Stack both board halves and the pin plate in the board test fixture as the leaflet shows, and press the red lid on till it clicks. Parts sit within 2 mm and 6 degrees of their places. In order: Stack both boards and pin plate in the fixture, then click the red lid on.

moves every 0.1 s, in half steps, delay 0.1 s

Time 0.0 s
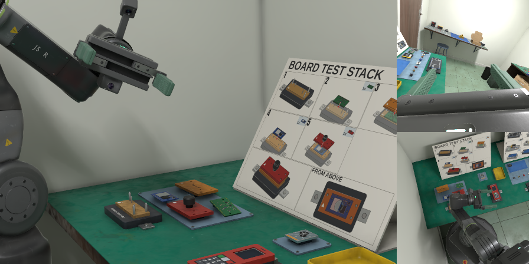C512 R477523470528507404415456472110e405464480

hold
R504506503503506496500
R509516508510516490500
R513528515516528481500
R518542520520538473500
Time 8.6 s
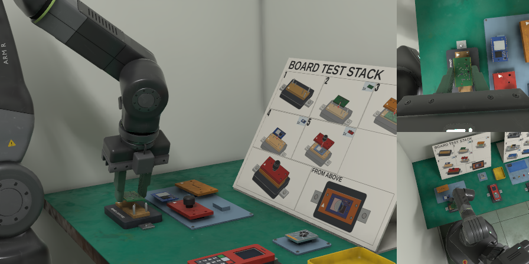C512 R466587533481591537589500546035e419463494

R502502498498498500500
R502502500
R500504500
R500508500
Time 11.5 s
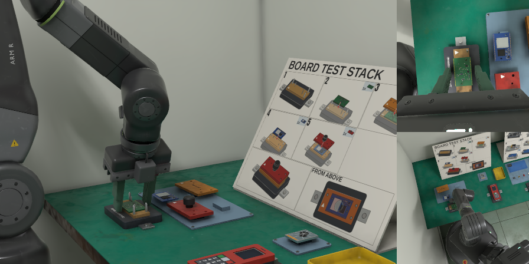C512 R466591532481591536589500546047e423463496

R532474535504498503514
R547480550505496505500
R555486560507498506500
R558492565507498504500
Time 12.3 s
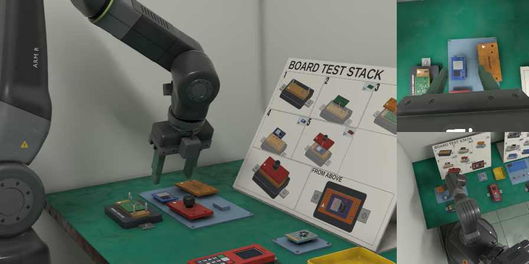C512 R486585554475587542587501550061e440466507

R538506542506498501500
R525508529504500501500
R513508517
R505504505502500500500
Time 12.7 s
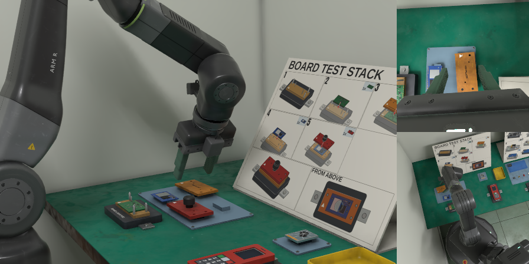C512 R495586564473585545586501551061e450469513

R500500500
hold
hold
hold
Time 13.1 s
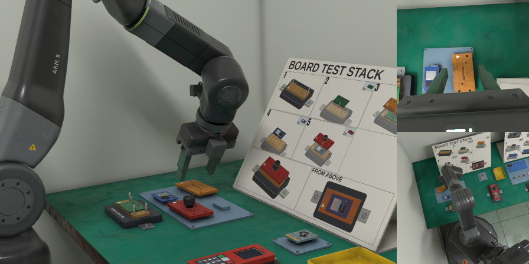C512 R496587564473585545586500551061e451470514

hold
hold
R498498500
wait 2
R498506498
R498514498
R498520498
R498524498
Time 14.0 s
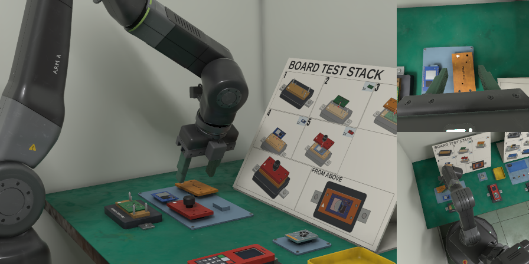C512 R496588564473585545586500551061e452470515

R498522500
R498516500
R498510500
R498506500
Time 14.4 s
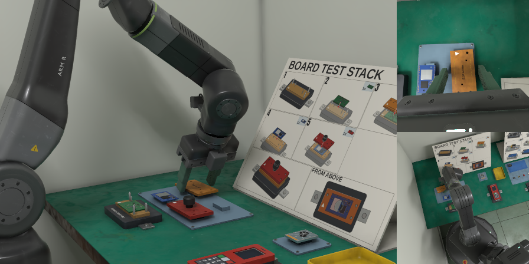C512 R496593564473585545586500551061e455472516

hold
hold
R498498500500500498479
hold
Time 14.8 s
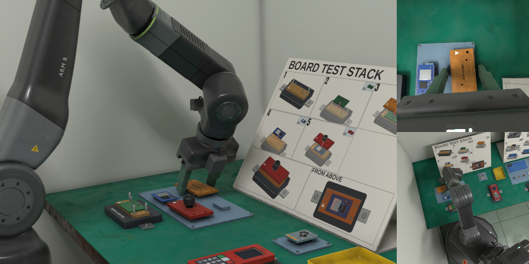C512 R496594564473585545586500551061e455472517

hold
hold
hold
R500498498500500500491
hold
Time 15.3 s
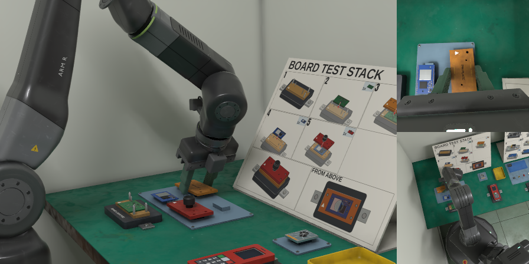C512 R496594564473585545586500551047e455472517

hold
hold
R498488500
R495476497
R481468484
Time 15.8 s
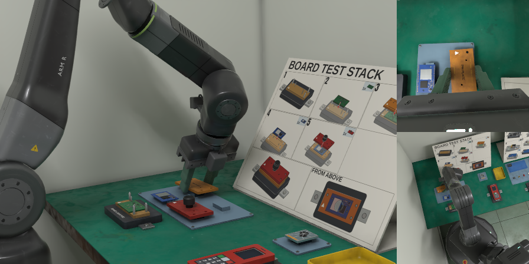C512 R496592564473585545586500551047e455472516

R468466467500502500500
R453468450
R441476439500504500500
R436484434
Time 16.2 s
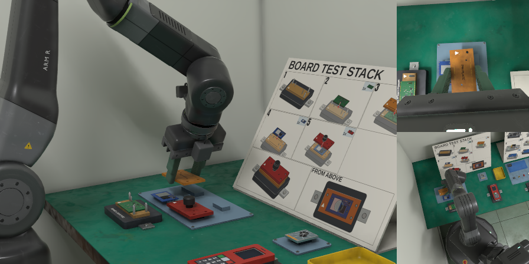C512 R488586556474585546587499550047e445467509

R434492432500502502500
R436498432500504502500
R440500435
R450504447498502500500
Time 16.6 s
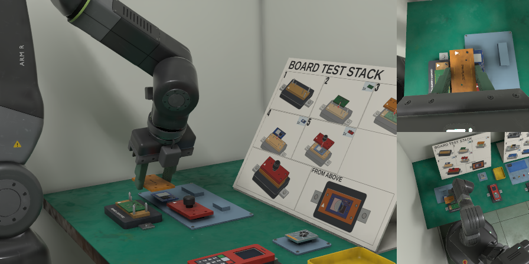C512 R474584541475585547588499547047e431464499

R459508459498502500500
R475510474
R487508485500500502500
R495504495
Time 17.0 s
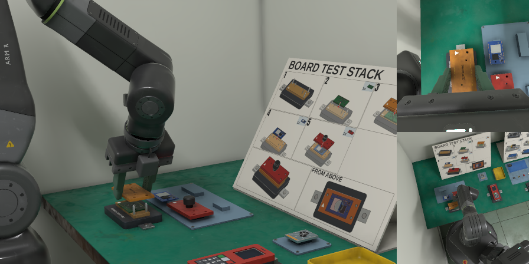C512 R466586533476585547589500546047e423463495

R498502500
hold
hold
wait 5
R500502502
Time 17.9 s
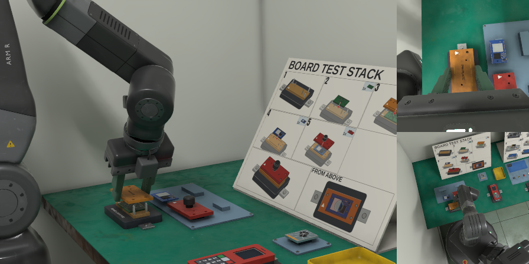C512 R466586532475585547589500546047e423463495

R500504502
R500504502500500498500
R500506502
R500508500
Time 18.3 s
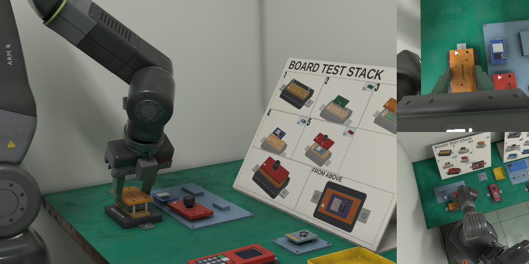C512 R466587533476585547589499546047e424463496

R500508500
R500508500
R500510500
R500510500
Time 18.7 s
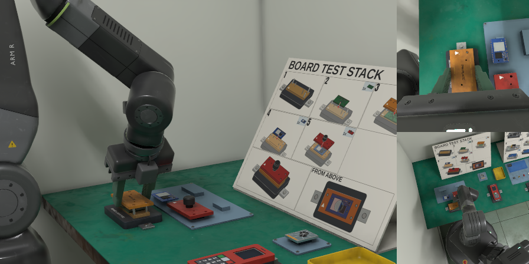C512 R466589533476585547589499546047e426463496

R500510500
R500508500
R500506502
hold
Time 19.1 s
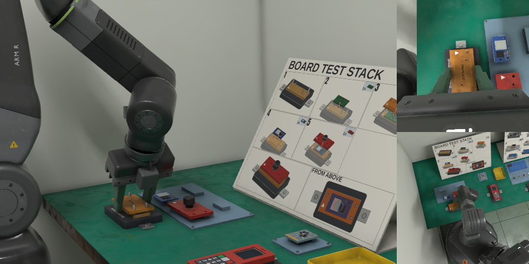C512 R466591533476585547589500546047e429463497

hold
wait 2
R500500500500500500512
hold
hold
